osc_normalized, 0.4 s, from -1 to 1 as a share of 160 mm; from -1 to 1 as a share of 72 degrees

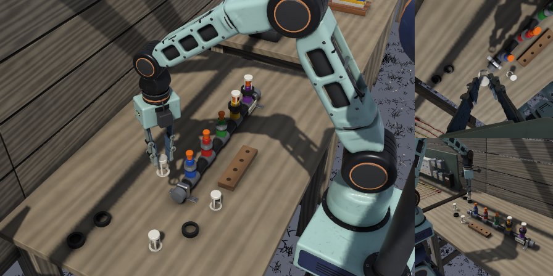R 505 93 191, 1 0 -100, -48 -88 -1, 28. Base. Camera -74 765 1004, 41 -63 -65, -84 -54 -1

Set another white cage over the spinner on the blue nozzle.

[-0.086, -0.457, 0.143, 0.000, 0.000, 0.000, 0.63, 0.000, 0.000, 0.000]
